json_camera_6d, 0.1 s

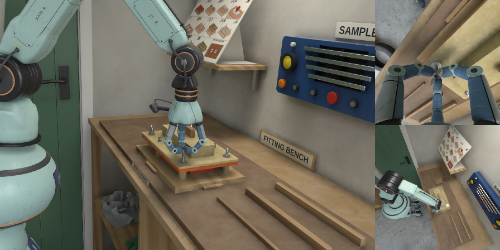R -11 74 1006, -5 95 32, 76 -17 62, 11, tips 0 -16 132, 10 6 132, -11 6 132. Base. Camera 475, 6 -96 -29
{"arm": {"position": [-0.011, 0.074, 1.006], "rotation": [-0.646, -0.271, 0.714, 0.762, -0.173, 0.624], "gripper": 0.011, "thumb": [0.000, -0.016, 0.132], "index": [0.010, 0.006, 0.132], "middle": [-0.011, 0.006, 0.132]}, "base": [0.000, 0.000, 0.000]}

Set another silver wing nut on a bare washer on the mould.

{"arm": {"position": [-0.009, 0.078, 1.007], "rotation": [-0.646, -0.270, 0.714, 0.762, -0.174, 0.624], "gripper": 0.000, "thumb": [0.000, -0.011, 0.128], "index": [0.005, 0.003, 0.129], "middle": [-0.005, 0.002, 0.128]}, "base": [0.000, 0.000, 0.000]}
